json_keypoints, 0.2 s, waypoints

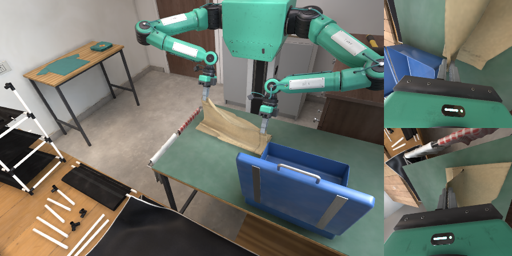R 427 -132 911, 45 0 -89, -89 4 -45, 3. L 483 209 852, 48 2 -88, -88 2 -48, 8. Base. Camera 1311 428 1610, -60 -46 -65, -52 84 -11
{"right": {"points": [372.9, -132.8, 1018.4, 437.1, -133.0, 916.4, 416.2, -131.9, 905.9]}, "left": {"points": [425.4, 207.3, 957.9, 470.3, 209.6, 845.8, 494.8, 208.9, 859.0]}, "base": [0.0, 0.0, 0.000]}

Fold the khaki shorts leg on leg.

{"right": {"points": [381.2, -132.8, 1028.9, 459.3, -132.8, 936.8, 438.1, -131.7, 922.4]}, "left": {"points": [423.6, 207.8, 957.3, 483.0, 209.9, 852.3, 503.8, 209.1, 867.1]}}
